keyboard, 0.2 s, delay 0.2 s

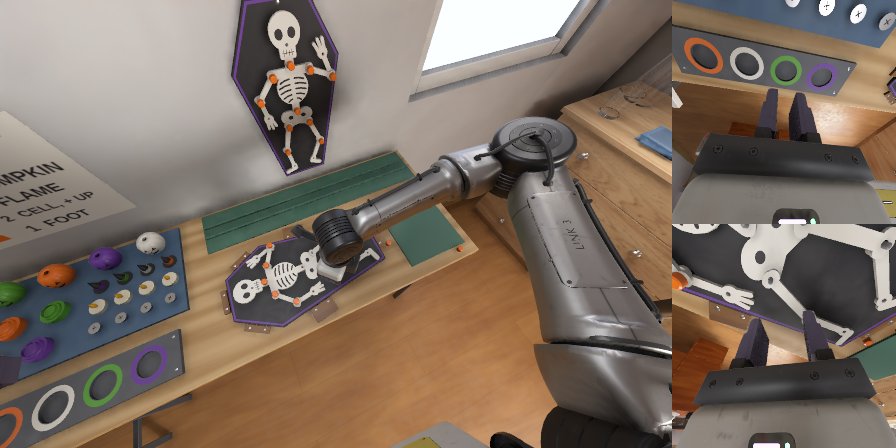R 1 527 172, -1 100 -2, 37 2 93, 44. L -519 412 -34, 0 100 0, 91 0 41, 18. Camera 590, 0 87 49, 100 0 0

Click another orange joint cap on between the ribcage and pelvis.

R> d45 w35 e7
